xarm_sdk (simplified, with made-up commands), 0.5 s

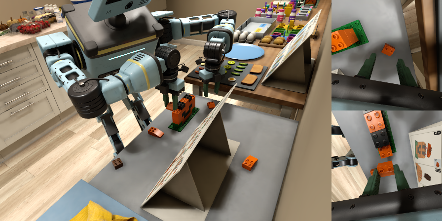R 400 52 133, 0 0 -100, 95 31 0, 31. L 383 300 85, -1 0 -100, 17 99 0, 48. Base. Camera 1032 -372 652, -69 43 -58, 58 81 -8
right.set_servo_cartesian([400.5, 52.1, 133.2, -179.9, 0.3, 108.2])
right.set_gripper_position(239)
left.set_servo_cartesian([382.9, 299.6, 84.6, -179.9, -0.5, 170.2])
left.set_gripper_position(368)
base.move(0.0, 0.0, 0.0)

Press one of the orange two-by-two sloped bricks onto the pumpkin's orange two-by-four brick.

right.set_servo_cartesian([394.4, 81.6, 129.4, -180.4, -0.2, 111.5])
right.set_gripper_position(0)
left.set_servo_cartesian([383.5, 302.6, 62.5, -179.8, -0.2, 160.3])
base.move(-0.1, 0.1, 0.0)
